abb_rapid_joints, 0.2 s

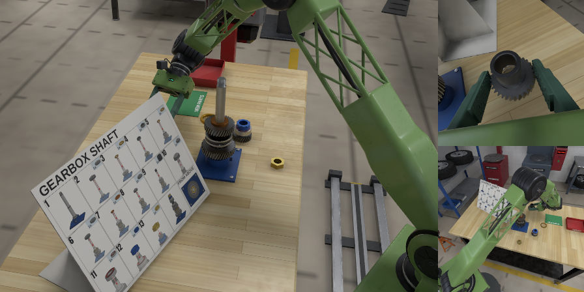R joints 7 46 91 52 80 40, 875 93 968, -23 81 -54, 96 27 0, 65. Torso joints 576. Base. Camera -21 924 1772, 50 -63 -60, -76 -65 4
MoveAbsJ [6.7,45.9,91.0,52.0,79.8,39.8], vmax, fine, tool0;
g_MoveTo 65.3;
Set_torso [575.9];
Set_base [0.0,0.0,0.0];

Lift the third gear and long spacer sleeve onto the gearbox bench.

MoveAbsJ [6.7,48.3,92.0,52.6,77.7,36.9], vmax, fine, tool0;
g_MoveTo 55.5;
